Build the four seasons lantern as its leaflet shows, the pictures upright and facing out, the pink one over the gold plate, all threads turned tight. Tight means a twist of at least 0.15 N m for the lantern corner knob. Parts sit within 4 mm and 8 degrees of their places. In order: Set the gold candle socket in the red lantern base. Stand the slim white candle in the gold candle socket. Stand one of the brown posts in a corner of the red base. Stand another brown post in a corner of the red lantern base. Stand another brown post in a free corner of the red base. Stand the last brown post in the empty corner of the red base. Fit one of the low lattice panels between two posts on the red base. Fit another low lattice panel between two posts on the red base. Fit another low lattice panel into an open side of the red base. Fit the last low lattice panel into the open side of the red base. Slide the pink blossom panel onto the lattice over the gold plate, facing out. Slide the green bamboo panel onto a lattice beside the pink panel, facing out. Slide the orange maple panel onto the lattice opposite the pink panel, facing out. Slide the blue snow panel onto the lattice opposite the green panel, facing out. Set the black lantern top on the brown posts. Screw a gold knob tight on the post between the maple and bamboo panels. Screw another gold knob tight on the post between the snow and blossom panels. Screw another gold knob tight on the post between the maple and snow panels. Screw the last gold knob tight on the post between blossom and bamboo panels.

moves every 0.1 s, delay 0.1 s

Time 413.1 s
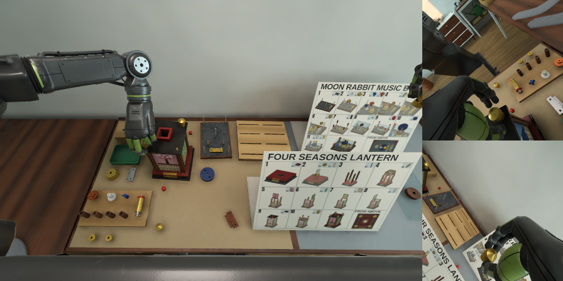C555 R598553318499600500460500591018t514528624i523561625m506561626r490543556l478542551e633544237 L447613332499600501482499598037t515479625i524427625m506428625r490461564l479461559e398543305 E500555

L499499499500447499500r500499501e467500472
Rt502512497 L499500498500447499500
L499499499500446500500e468498466
L499498499500447500500
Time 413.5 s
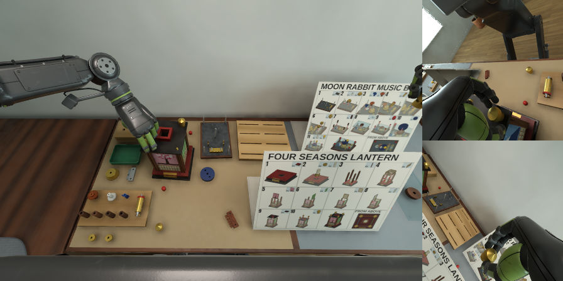C555 R598553318499600500460500591018t515528624i523561625m506561626r490543556l478542551e633545238 L447613332499600499422499563037t515479625i524427625m506428625r490460565l479461559e388543296 E500555

L499499499500447499500e474494464
L499499499500452499500
L499499499500456500500
L500499499500460500500
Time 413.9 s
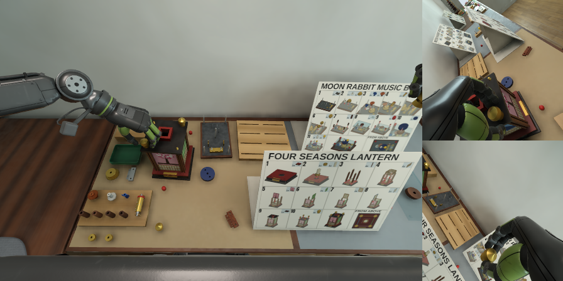C555 R598553318499600500460500591018t515528624i523561625m506561626r490543556l478542551e634545238 L447612332499600498401499484037t515479625i524427625m506428625r490460566l479461559e375540279 E500555

L500499498500465500500
L500499498500468500500
L500499499500469499500e496506492
L501499499500468499500e495517493
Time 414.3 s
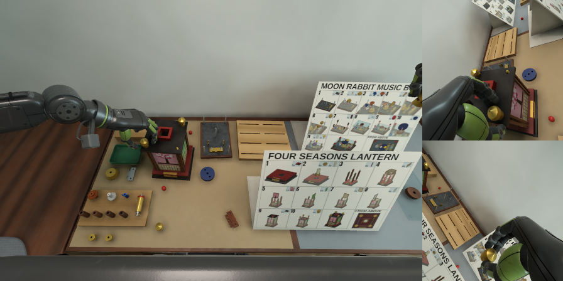C555 R598553319499600500460500591018t515528624i523561625m506561626r490543556l478542551e634545238 L447613332500600498421498438037t515479625i524427625m506428625r490460566l479461559e373539274 E500555

L499500499500466500500e498520498
L499499500500465500500e500519503
Re500500501 L499498500500459500500e505523510
L500499500500453500500
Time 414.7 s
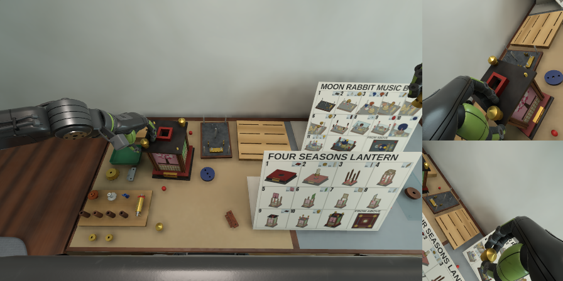C555 R598553319500600500460500591018t515528624i523561625m506561626r490543556l478542551e634545238 L447613332501600498461498408037t515479625i524427625m506428625r490460566l479461559e373548275 E500555

Rt500512497m500494497 L500499500501448500500
L500499500500446500500t500497500i499502500m500502500
L500499500500446500500t500494499
L500499500500447501500t500498500m500501500
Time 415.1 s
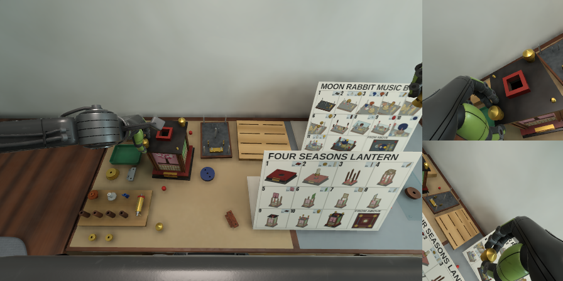C555 R598553319500600500460500591018t515528624i523561625m506561625r490543556l478542551e634545238 L447613333502600499527498404036t515479625i524428625m506428625r490460566l479461559e380553287 E500555

L500499498499461501500i500501500
L499500498499482501500
L498500498
hold
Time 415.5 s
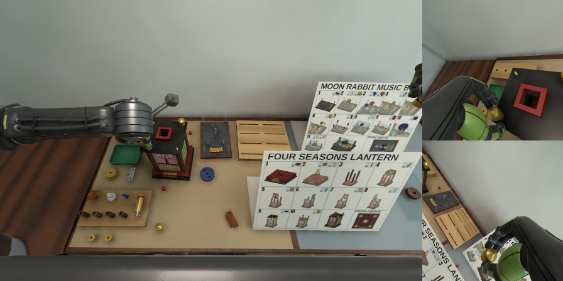C555 R598553318499600500460500591018t515528624i523561625m506561625r490543556l478542551e633545238 L447613332502600500573499432032t515477625i523430625m506429625r490460566l479461559e391557298 E500555

hold
hold
hold
L500500500
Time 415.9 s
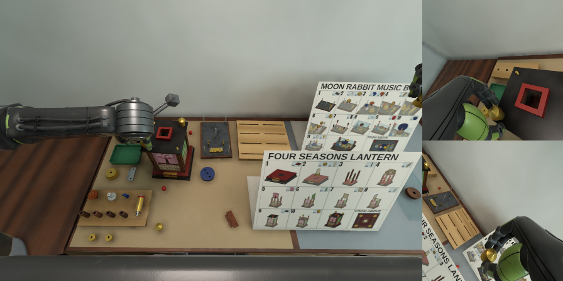C555 R598553318499600500460500591018t515528624i523561625m506561625r490543556l478542551e633545238 L447613333501600500573499431032t515477625i523430625m506429625r490460566l479461559e391557299 E500555

hold
hold
L498499499500501501500t500497500i500503500m500502500e500495501
L498498500t500494500i500505500m500505500e503490503
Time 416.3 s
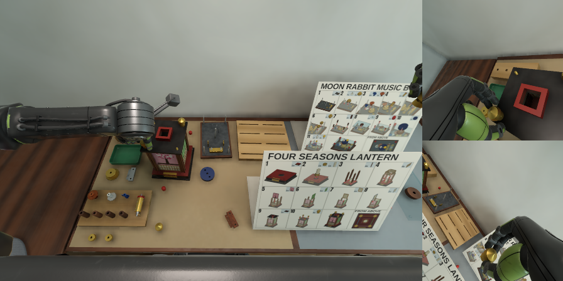C555 R598553318499600500460500591018t515528624i523561625m506561625r490543556l478542551e633545238 L447613333501600500573499431032t515477625i523430625m506430625r490460566l479461559e391557299 E500555

L499498500500501501500t500494500i500505500m500505500e502490503
Lt500494500i500505500m500505500e501493502
Lt500495500i500505500m500505500
L499499499500501500500t500500499i500501500m500505500
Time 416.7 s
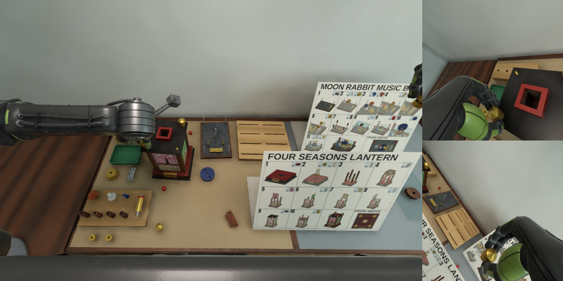C555 R598553318499600500460500591018t515528624i523561625m506561625r490543556l478542551e633545238 L447613333500600500572500430020t515471625i524436626m506435626r490460566l479461559e392554300 E500555

Lt500495498i500502499m500501499
L498499500500505500500t501489497i499503498m500502498r500500498l500500498
L499499500500523500500r500500497l501500497
L499499499500542499500i499504499
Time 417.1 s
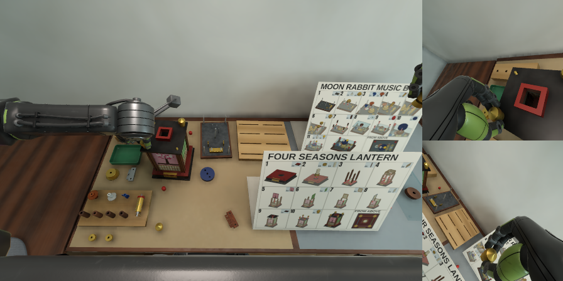C555 R598553318499600500460500591018t515528624i523561625m506561625r490543556l478542551e633545238 L447613333499600499569500428019t515470624i524436625m507436625r490460565l479461559e391554299 E500555

L498499498501552499500i500505499m500504499r500500497l501499497
Rt499512497m500494498 L498499498501553500500r500500497
L499499499501551500500t500490497i499506498m499505498l500500498
L499499500500548499500t500488497r500500497l500500498
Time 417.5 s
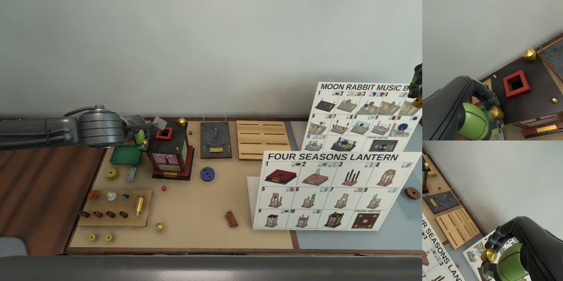C555 R598553318499600500460500591018t514528624i523561625m506561626r490543556l478542551e634545238 L447613333499600499498499400018t516469624i524436625m507436625r491460561l479460555e375550279 E500555

L499499500500543499500l500500498
L499499500501538499500r499499497l500499498e492491485
L499499499501536499500t499489497l500499498
L499499500500535500500
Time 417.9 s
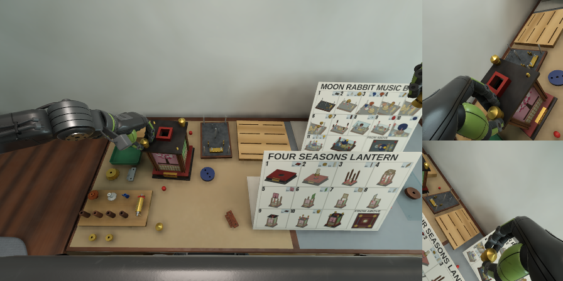C555 R598553319499600500460500591018t514528624i523561625m506561626r490543556l478542551e634545238 L447613333499600499446499416018t516469624i523436625m506436625r490460558l479460553e372548272 E500555

L499499500500534500500r500499499l500499499
L499499500501534500500
L500499499501537500500e506509511
L500499499500541500500r500498499
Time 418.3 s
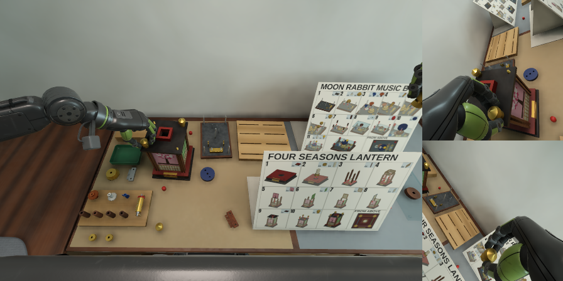C555 R598553319499600500460500591018t514528624i523561625m506561626r490543556l478542551e634545238 L447613333499600500409499458018t516469624i523436625m506436625r490458556l478458551e373548275 E500555

L500499499500546499500
Rt502512497 L500499499500551499500
L501499498500553500500
L501499498501554500500
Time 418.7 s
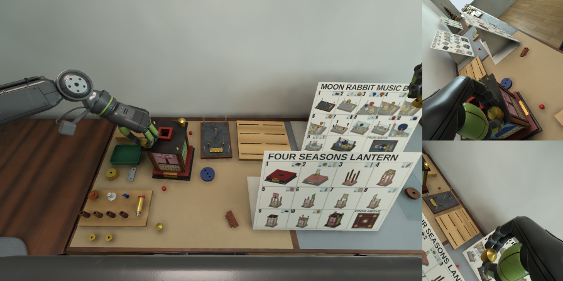C555 R598553318500600500460500591018t514528624i523561625m506561626r490543556l478542551e634545238 L447613333501600500403501526018t516469624i523436625m506436625r490457556l478458551e381552288 E500555

L500499498501555500500e532502537
L500499499500556501500t498489497
L499499499500555502500e536494533
L499499499501555501500
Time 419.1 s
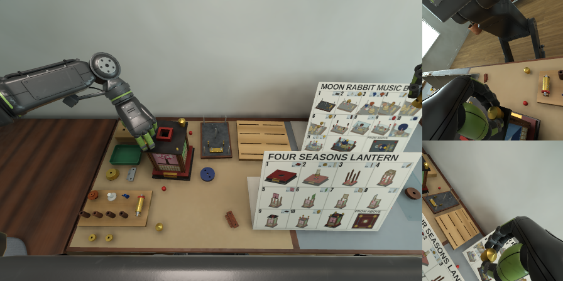C555 R598553318500600500460500591018t515528624i523561625m506561626r490543556l478542551e634545238 L447613333501600499451501587018t515469624i523436625m506436625r490457556l478458551e394552302 E500555

L499499499501555501500e531492523
L499499499501554501500e529485520
L498499499501554501500e525477515
L498499499501555501500e521472511
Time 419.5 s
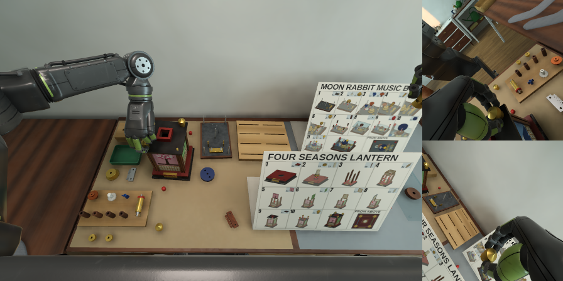C555 R598554318499600500460500592018t515528624i523561625m506561626r490543556l478542551e633545237 L447614333501600499528500596018t515469624i523436625m506436625r490457556l478458551e406547310 E500555

L498498499501551501500t499492498i500504499m501504499e516476507
L498498499500532501500t500497500i500501500m500501500
Lt500501500i500499500m500499500
Lt500503500i500497500m499497500
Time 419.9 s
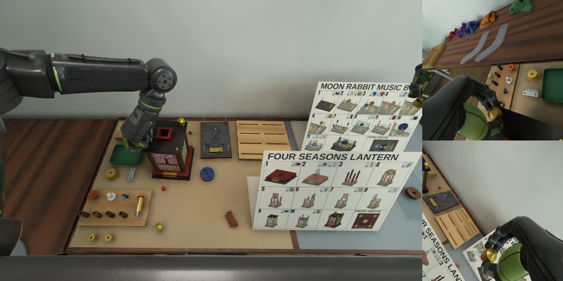C555 R598553318499600500460500591018t515528624i523561625m506561626r490543556l478542551e633545238 L447613333500600499576501565019t515470625i524436625m506436625r490457556l478458551e409540312 E500555

Lt500505500i500495500m500495500
L499499499501498500500t500509499i500492500m500492500r500502504l501502502
L500499499501495500500t500507499i500495500m501495500l501502505
L500500499500477499500t500504500r500502507l500501504
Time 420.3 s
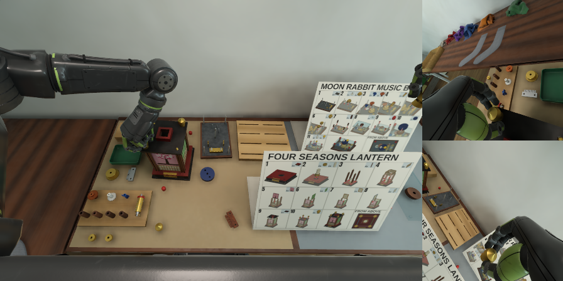C555 R598553318499600500460500591018t515528624i523561625m506561626r490543556l478542551e633545238 L447613333500600499576501565030t515475625i524430625m505430625r490457557l478459552e410540311 E500555

L499500499500457499500r500500504l500501503e491508496
L498500499500448500500r500500502l500500502
L498499499499447500500r500500502e482507490
L498499499499447499500l500500502
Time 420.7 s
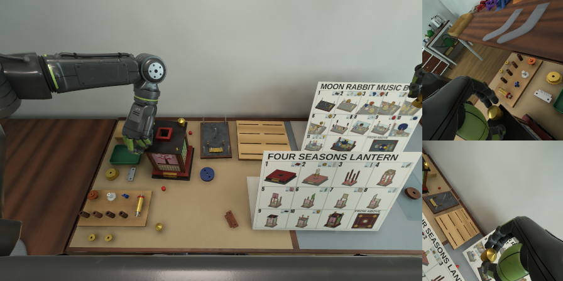C555 R598553318499600500460500591018t515528624i523561625m506561626r490543556l478542551e633545238 L447613333500600500523500597037t515480625i524428625m506428625r490459563l478461557e404544309 E500555

L499499498500446499500r500500502e472504482
Re500500501 L499499498500446500500r500500502l500500502
L499498499500450500500e470499475
L499500499500469499500l501500501
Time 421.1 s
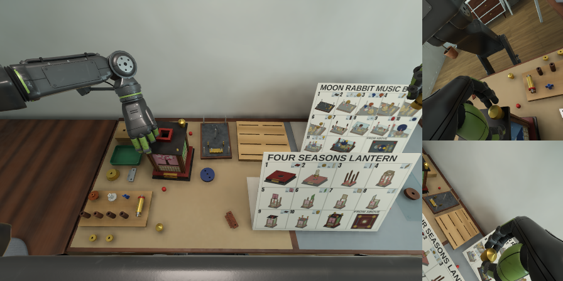C555 R598554318499600500460500591018t515528624i523561625m506561626r490543556l478542551e633545237 L447613333500600499447501585037t515480625i524428625m506428625r490459565l478461559e392545300 E500555

L499498499501489499500
hold
L500500499500500500500
hold
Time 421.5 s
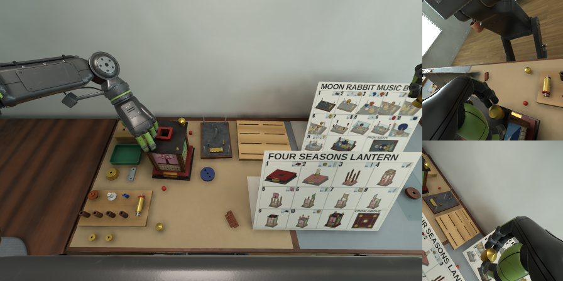C555 R598553318499600500460500591018t515528624i523561625m506561626r490543556l478542551e633545238 L447613333501600500432501573037t515480625i524428625m506428625r490459566l479461559e390545298 E500555

L499499499500497500500
L499499499500478500500
L498499498500458500500e475499473
L498499498500448500500
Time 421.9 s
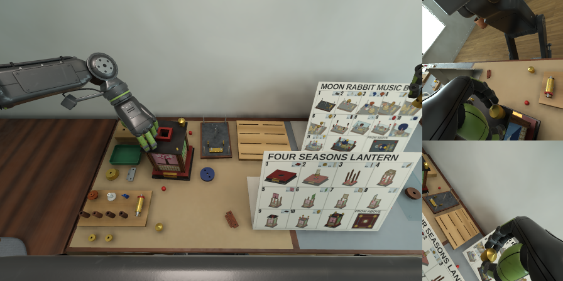C555 R598553318499600500460500591018t515528624i523561625m506561626r490543556l478542551e633544237 L447613333500600499418501557037t515480625i524428625m506428625r490459566l479461559e384545292 E500555

L498499499500447499500e474494464
L499500499500451499500
L499499499501456500500e485489473
L500498499500461500500
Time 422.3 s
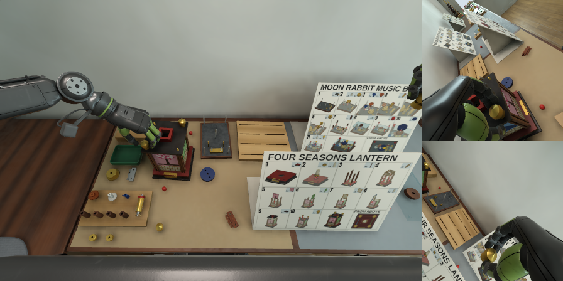C555 R598554318500600500460500591018t515528624i523561625m506561626r490543556l478542551e634545238 L447614333500600500401500487037t515480625i524428625m506428625r490459566l479461559e375542279 E500555

L500498499500465499500
L500498499500469499500
L500499498500470499500e496502492
L500499498500469500500e495512493
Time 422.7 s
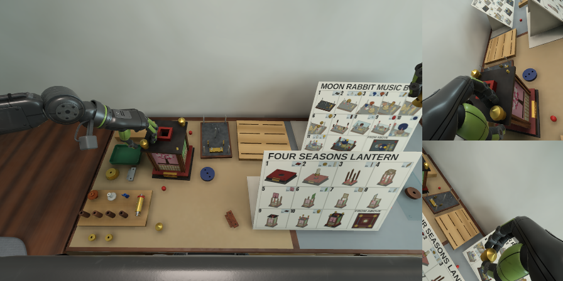C555 R598553319499600500460500591018t515528624i523561625m506561626r490543556l478542551e634545238 L447613333500600500417500445037t515480625i524428625m506428625r490459566l479461559e373539274 E500555

L500500499500467500500e496519496
L499500500500466500500e500521502
Re500503503 L499499500500461500500e504523509
L500498501500454500500
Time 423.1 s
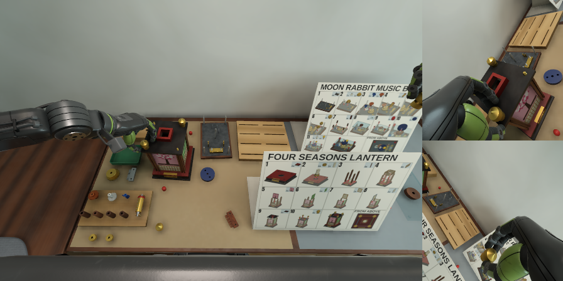C555 R598553319500600500460500591018t515528624i523561625m506561626r490543556l478542551e634545238 L447613333500600499457499410037t515480625i524428625m506428625r490459566l479461559e373548274 E500555

L500498501500449500500
L500499501500446500500
L500500500500446500500t501496499m500501500
L500500499500446500500t501492499i500502500m500503499r500500499l500500499
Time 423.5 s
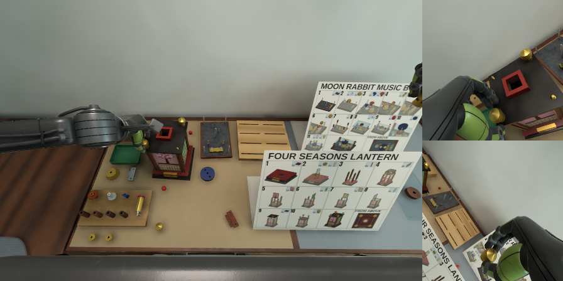C555 R598553319499600500460500591018t515528624i523561625m506561626r490543556l478542551e634545238 L447613333501600500530500405037t515479625i524428625m506428625r490459566l479461559e383554290 E500555

L500499498500456501500t500498500i500500501m500501500r500501500l500501500e533506535
L500499498499476501500t500496500i500502500m500502500r500500499l500500499
L499499499t500502500i500501500m500500501r500500501l500500501
Lt500502500
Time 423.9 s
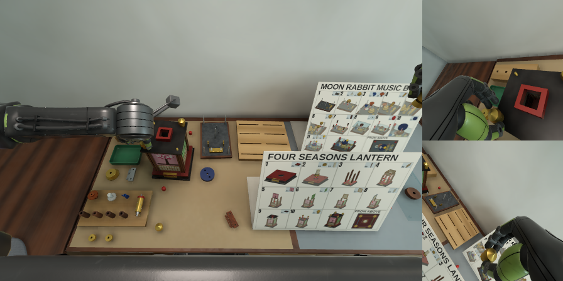C555 R598553318499600500460500592018t515528624i523561625m506561626r490543556l478542551e633545237 L447613333500600501572500431031t515475624i524429626m506430625r490460565l479461559e391556299 E500555

hold
hold
L500500498t500496500i500505500m500506500
L500500497500501501500
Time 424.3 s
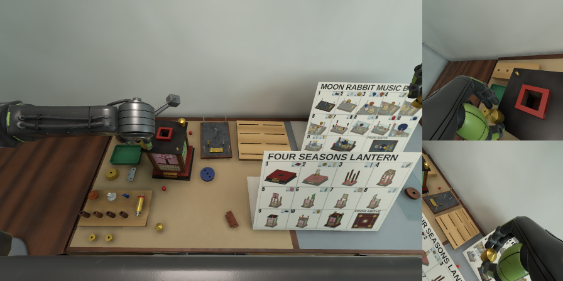C555 R598553318499600500460500591018t515528624i523561625m506561626r490543556l478542551e633545238 L447613333500600500573500431031t515476624i524430625m506430626r490460566l479461560e392556299 E500555

Lt500496500i500505500m500506499
L499499498500501500500t500496500i500505500m500506499
Li500505500m500506500
L498499499500501500500t500501500i500505500m500500499
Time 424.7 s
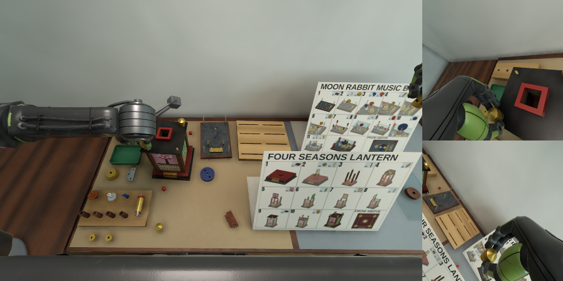C555 R598553318499600500460500591018t515528624i523561625m506561626r490543556l478542551e633545238 L447613332499600500572500430020t515472624i524437625m506437626r490460566l479461560e392556299 E500555

Ri499495499m500493497 L499499500500501500500i500506500m500499500
L499499499500505500500t500495499i500501499m500503499
L499499499500523500500t500489498i499502499m500506499r500500498l500500498
L498500499500542500500t500490498i499501499m500505499r500500497l501500497e469488469
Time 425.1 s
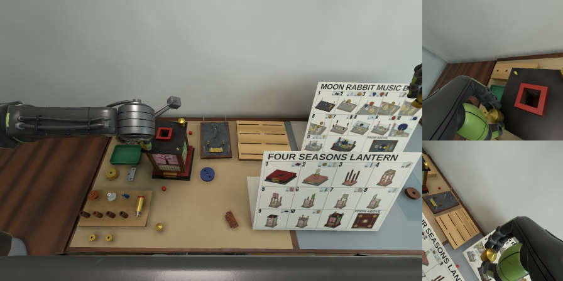C555 R598553318499600500460500591018t515528624i523561626m506561626r490543556l478542551e633545237 L447613332499600499566500425019t515473624i524440625m506438626r490460566l479461560e389555297 E500555

L498499498501552500500t500491498i499503499m500505498
L498499498501554499500t500491498i499504499r500500497l501499497
L499500499500551499500t499490497m500506497r500500497
L499500499500548500500t499488497i499505498l500500498e480488466
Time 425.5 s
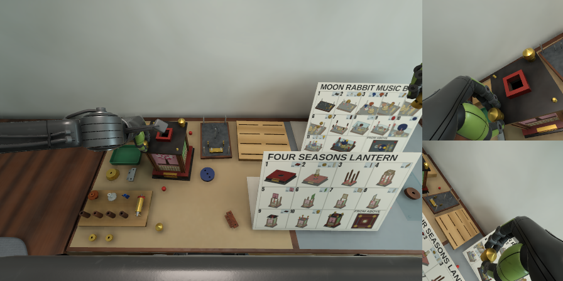C555 R598553318499600500460500591018t515528624i523561626m506561626r490543556l478542551e634545238 L447614332499600500499500400018t517472624i524439626m507438626r490460562l479460556e375551279 E500555

L499499499501543500500t498488497m499507498r500500497l500500498
L498499499501538499500l500500498
L498499499500535499500r499500497l500499498
L498499500500534499500
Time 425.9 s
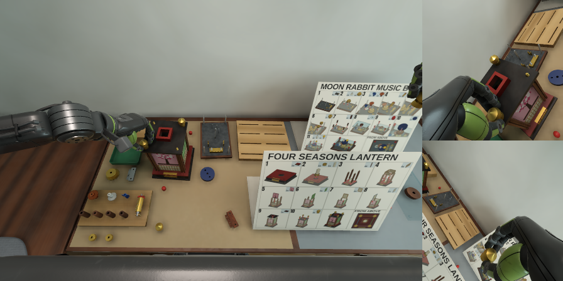C555 R598553319499600500460500591018t515528624i523561626m506561626r490543556l478542551e633545238 L447614332499600500442499419017t517471624i523439625m506438626r491460559l479460553e371547271 E500555

L498499500500533499500
L499499500500533500500t498489497r500499498l500499498
Re500500501 L499500500500534500500e506496514
L499500500500538499500
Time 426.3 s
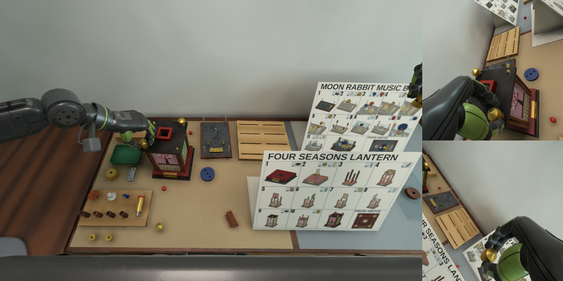C555 R598553319499600500460500591018t515528624i523561626m506561626r490543556l478542551e634545238 L447614332499600500410499456017t517471624i523439625m506438626r490459557l478459551e373546275 E500555

L499499499501542499500t497489497m500507497r500498499
L500499499501547500500
L500499499500551500500e523504536
L500499499500553500500
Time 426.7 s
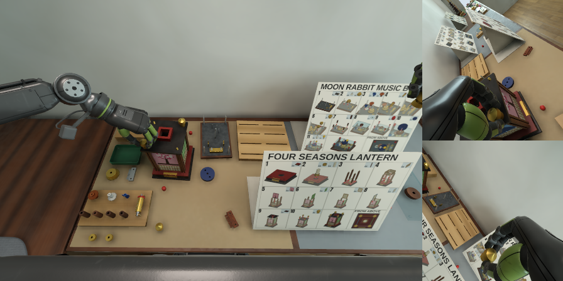C555 R598553319500600500460500591018t515528624i523561626m506561626r490543556l478542551e634545238 L447613332501600500402500519017t516471624i523439625m506438626r490457556l478458551e380548286 E500555

L500499499500554500500e532500539
L500499499501555500500
L500499499501555501500
L500499499501554501500e535496530
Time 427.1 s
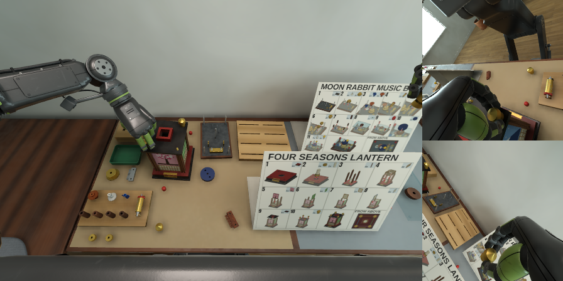C555 R598553318500600500460500591018t515528624i523561626m506561626r490543556l478542551e634545237 L447613332502600500445502583017t516471624i523439625m506438626r490457556l478458551e393549301 E500555

L499499500501554501500
L498499500501555501500
L499499499501555501500e524495515
L499499499501555501500e523484513
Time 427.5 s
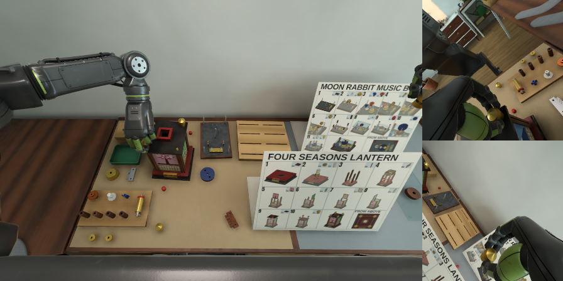C555 R598553318499600500460500591018t515528624i523561626m506561626r490543556l478542551e633545237 L447613332502600499521501598017t516471624i523439625m506438626r490457556l478458551e404547309 E500555

L499499500501554501500t497489497i500504499e518481509
L499499499501540501500t499495499i500502500m500503499
L499499499500519501500t501500500i500499500m500499500
Lt500502500i500497500m500498500
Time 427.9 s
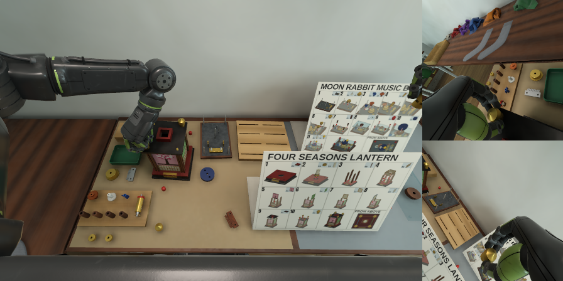C555 R598553318499600500460500591018t515528624i523561626m506561626r490543556l478542551e633545238 L447613332500600499576501565018t515472625i524439625m506438626r490457556l478458551e409542311 E500555

L498500499500499500500t500504500i500495500m500496500
Lt499508500i500490500m500490500r500501502l500501502
L499499499500498499500r500501504l500501503
L500499499500485499500t500503500m500495500r500503505l501502506e500499500
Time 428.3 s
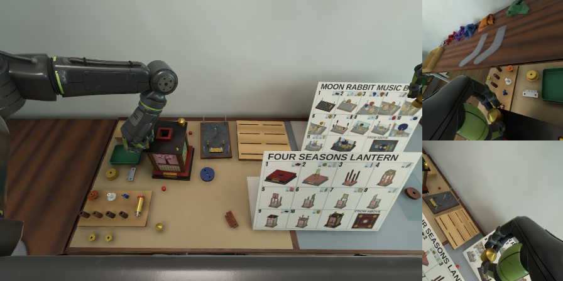C555 R598553318499600500460500591018t515528624i523561626m506561626r490543556l478542551e633545238 L447613332500600499576501565032t515478625i524431625m506430626r490458557l478459552e409542311 E500555

L499499499500464500500r500501506l500500504
L499499499500451500500l500500502
L498500499500446500500r500499503l500500502e482507490
L498499499500446499500r500500502
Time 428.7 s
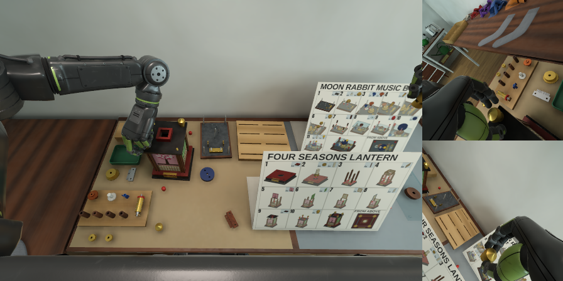C555 R598553318499600500460500592018t515528624i523561626m506561626r490543556l478542551e633545237 L447613332500600499532501595037t515480625i524428625m506427626r490459563l478460556e404544309 E500555

L499499499500446499500r500500502
L499499498500446499500l501500501e470503478
L499499498500446500500
L499499499500460500500l500500501
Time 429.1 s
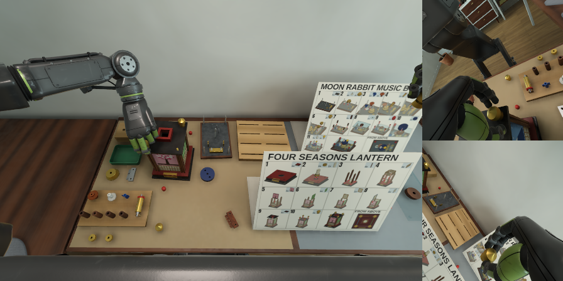C555 R598553318499600500460500591018t515528624i523561626m506561626r490543556l478542551e633545237 L447613332501600499463501593037t515480625i524428625m506427626r490459565l478460558e396545303 E500555

L499499499500481499500l500501501
hold
hold
L500499499500497500500
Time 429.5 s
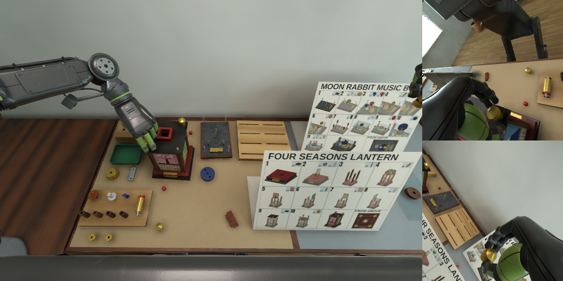C555 R598553318499600500460500591018t515528624i523561626m506561626r490543556l478542551e634545238 L447613332502600500432501573037t515480625i524428625m506427626r490459566l479461559e389546297 E500555

L499499499500479500500e487497486
L498499498500458500500
L498499498500448500500e471496464
L498499498500447499500
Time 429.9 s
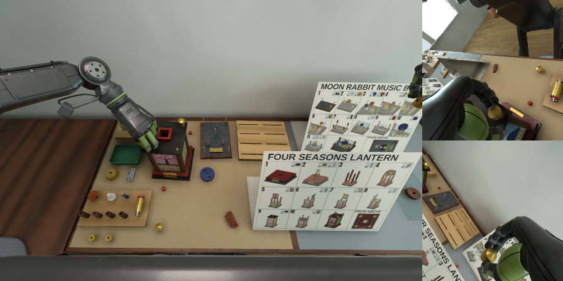C555 R598553318499600500460500591018t515528624i523561626m506561626r490543556l478542551e633545237 L447613332501600500408501540037t515480625i524428625m506427626r490459566l479461559e380545287 E500555

L499499499500451499500
L499499499500456500500e486489474
L500499500500461500500
L501499500500466499500
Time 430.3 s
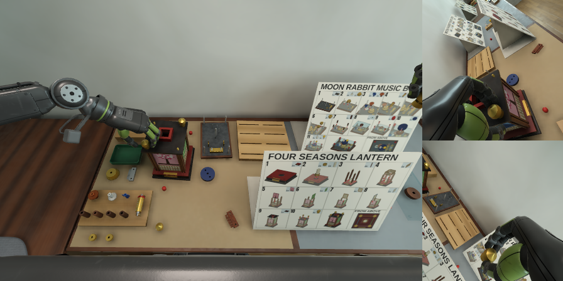C555 R598553318499600500460500591018t515528624i523561626m506561626r490543556l478542551e634545238 L447613332500600500404500472037t515480625i524428625m506427626r490459566l479461559e374541276 E500555

L501499498500469499500
L500499498500469500500e495504491
L499499498500469500500e496514493
L499499499500467500500e497518497
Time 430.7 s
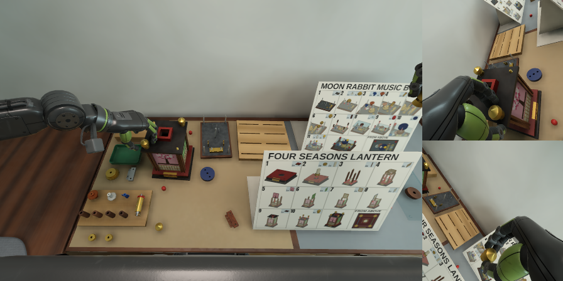C555 R598553319499600500460500591018t515528624i523561626m506561626r490543556l478542551e634545238 L447614332500600500427500432037t515480625i524428625m506427626r490459566l479461559e372543272 E500555

Re500499500 L500499500500466500500e500519502
L500499501500462500500e505523509
L500499501500455500500
L500499500501449500500
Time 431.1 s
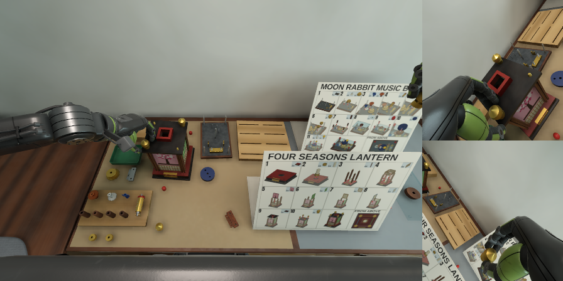C555 R598553319499600500460500591018t515528624i523561626m506561626r490543556l478542551e634545238 L447614332499600500472499404037t515480625i524428625m506427626r490459566l479461559e374552276 E500555

L500498500501447500500
L500499500500446500500t500496499i500501500m500502499
L500500500499445500500t500492499i500503500m500504499r500500499l500499499e540510547
L499500499499455501500t500498500i500501500m500502500r500501500l501500500
